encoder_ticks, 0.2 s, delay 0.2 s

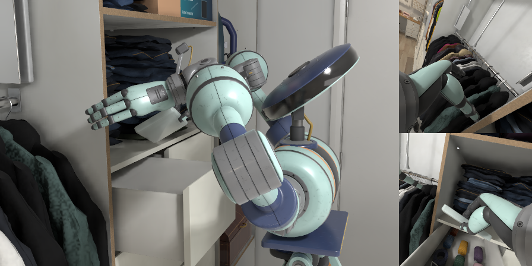R joints 137 14 -69 120 -104 93 -66, 335 105 117, 42 41 -81, 88 2 47, 2, tips 16 38 124, 21 55 125, 5 55 125, -12 53 121. L joints 15 116 45 133 -98 96 -31, 386 345 161, 89 -18 -41, -19 -98 1, 96, tips 15 12 123, 21 -106 124, 4 -106 125, -13 -107 122. Torso joints 477. Camera -152 1202 291, 36 -92 -18, -93 -36 -1
3610,2206,1263,3418,865,3111,1296,2,16,38,124,21,55,125,5,55,125,-12,53,121,2223,3362,2563,3564,931,3137,1698,96,15,12,123,21,-106,124,4,-106,125,-13,-107,122,477

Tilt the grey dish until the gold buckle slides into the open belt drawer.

3551,2230,1272,3450,883,3091,1378,0,18,72,107,19,31,113,5,52,124,-11,48,119,2223,3363,2563,3564,931,3136,1698,96,15,12,123,21,-106,124,4,-106,125,-13,-107,122,477
